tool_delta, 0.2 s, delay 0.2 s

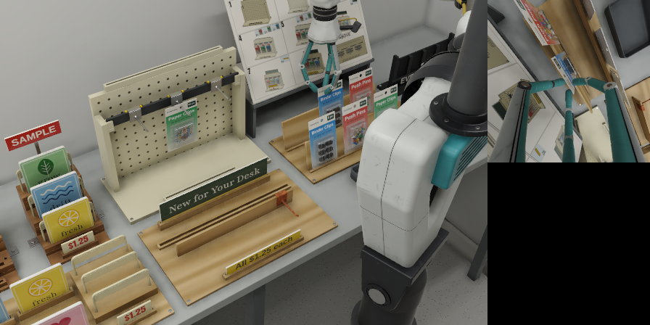R 214 916 1331, 6 99 -9, -45 -6 -89, 18, tips 0 -15 200, 13 8 199, -14 8 199. Base. Camera 1048, 0 66 75, 100 0 0

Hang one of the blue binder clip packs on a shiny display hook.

R500500500500500500484t500509500i493495500m507496500 B500500500
